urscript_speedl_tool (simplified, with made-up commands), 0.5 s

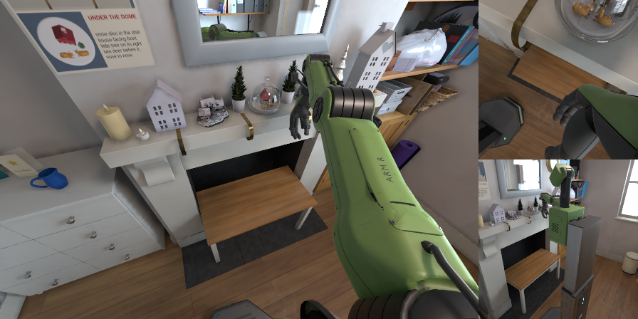R 230 376 513, 11 65 -75, -21 75 63, 42, tips 15 18 124, 24 75 125, 7 75 125, -10 40 66. Base. Head -14 45. Camera 1130, 0 70 71, 100 0 0

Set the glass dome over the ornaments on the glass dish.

speedl(in_tool([0.124, 0.081, 0.132, 0.47, -0.09, -0.13]), a=5)
rq_move(143)
set_thumb([0.000, 0.000, 0.000])
set_index([0.000, 0.000, 0.000])
set_middle([0.000, 0.000, 0.000])
set_ring([0.000, 0.000, 0.000])
set_base([0.000, 0.000, 0.000])
set_head([0.00, 0.00])
